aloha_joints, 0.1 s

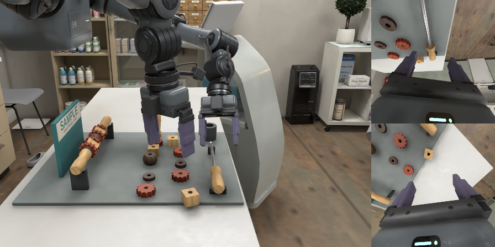R joints -32 111 17 130 -62 -1 -86, 358 -387 185, 9 0 -100, 71 -70 7, 94. L joints 67 -2 -81 64 -60 -7 40, 483 -200 105, -3 -55 -83, 96 -23 12, 79. Torso joints 478. Camera 384 -1022 476, 1 93 -36, 100 -1 0
[1.164, -0.032, -1.405, 1.124, -1.039, -0.115, 0.698, 0.84, -0.562, 1.946, 0.294, 2.263, -1.081, -0.012, -1.500, 1.00, 0.478]

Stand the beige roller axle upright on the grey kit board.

[1.088, -0.085, -1.357, 1.070, -0.963, -0.153, 0.810, 0.62, -0.563, 1.945, 0.294, 2.263, -1.080, -0.012, -1.501, 1.00, 0.478]
